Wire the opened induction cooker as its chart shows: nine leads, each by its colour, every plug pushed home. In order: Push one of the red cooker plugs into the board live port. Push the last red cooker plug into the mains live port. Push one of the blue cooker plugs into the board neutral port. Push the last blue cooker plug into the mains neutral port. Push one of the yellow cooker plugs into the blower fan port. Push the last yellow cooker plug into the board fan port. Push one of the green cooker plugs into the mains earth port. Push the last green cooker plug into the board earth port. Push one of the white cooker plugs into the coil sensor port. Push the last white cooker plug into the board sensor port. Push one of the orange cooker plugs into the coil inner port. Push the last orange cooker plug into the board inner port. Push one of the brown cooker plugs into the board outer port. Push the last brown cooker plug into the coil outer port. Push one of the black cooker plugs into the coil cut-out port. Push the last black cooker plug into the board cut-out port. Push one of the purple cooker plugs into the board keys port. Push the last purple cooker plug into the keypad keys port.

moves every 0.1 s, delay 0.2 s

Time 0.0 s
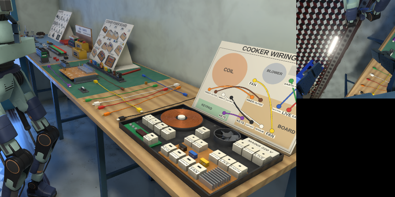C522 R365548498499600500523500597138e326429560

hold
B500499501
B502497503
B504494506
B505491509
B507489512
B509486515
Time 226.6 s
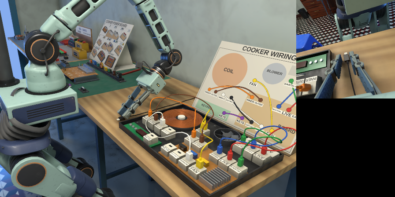C522 R477606478437564456443500582025e474488503

hold
R500500500
R500500500501500500475
hold
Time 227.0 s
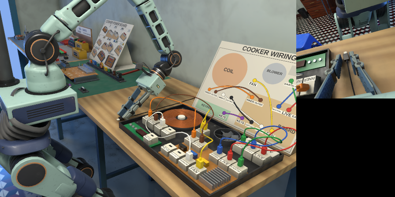C522 R477607478437564456443500582025e474488503

hold
hold
hold
hold
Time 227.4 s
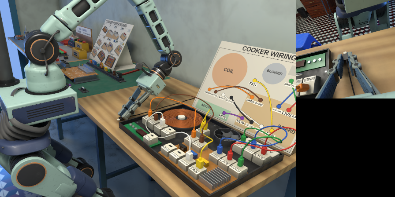C522 R477607478437564456443500582015e474487503

R500498500
R500490500500499499500
R500479500501497499500
R499469502503495499500
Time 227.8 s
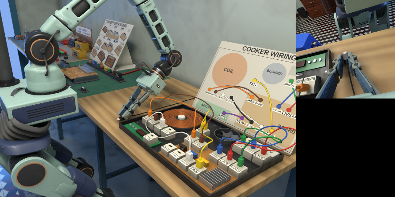C522 R477605478438564456442500582015e473486503

R498461504505494499500
R497454508506492498500
R496449510507491498500
R495448512507490499500
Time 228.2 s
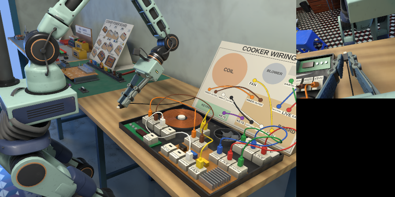C522 R477589480444570455435496576015e460473498

R495447513507490500500
R494448513508490500500
R495448513508489500500
R494448514508489500500
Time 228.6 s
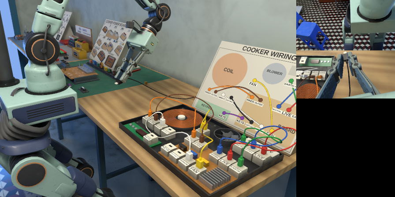C522 R475566485453576456424490564015e441460490

R495448515509490500500
R495449513509490501500
R496448511510490501500
R498447509511490501500
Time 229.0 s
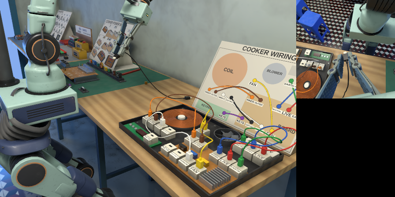C522 R472543491461583460414483549015e425455483

R500446506512490501500
R504449500514491500500
R508454492516492499500
R514466480517495498500
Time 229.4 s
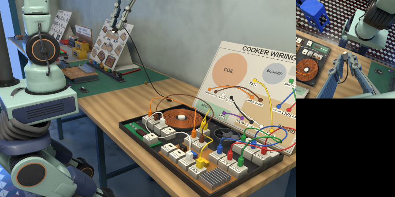C522 R472521494466589470408476532015e416453477

R520479469517498497500
R525495461517501496500
R528507457516503494500
R527516458515505494500
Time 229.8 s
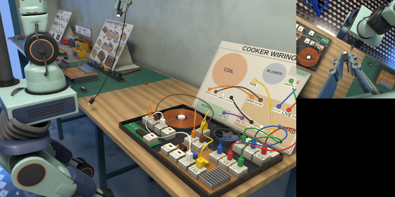C522 R480511481471596494406473521015e413453474

R526521460514507493500
R525526464514509492500
R523529470513510492500
R521532474512511492500
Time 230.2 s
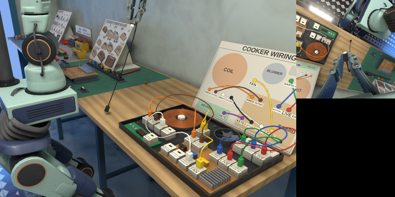C522 R491519464480596519406476525015e419453473

R519535477512512492500
R518537481511513491500
R517538484510514491500
R515539485509514491500
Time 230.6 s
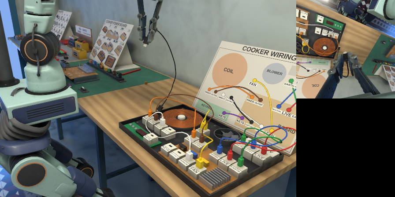C522 R500534454496592539409481537015e427455470

R514540484508515491500
R514540484506516491500
R513539485505516491500
R510538485503516491500
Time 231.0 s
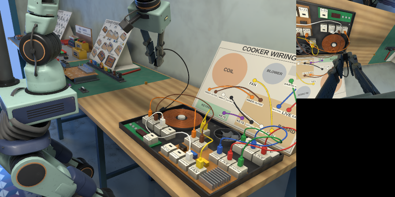C522 R506551448518585549417486554015e434456467

R508538485501517492500
R507540487500518493500
R506543489499517494500
R504545492498514495500
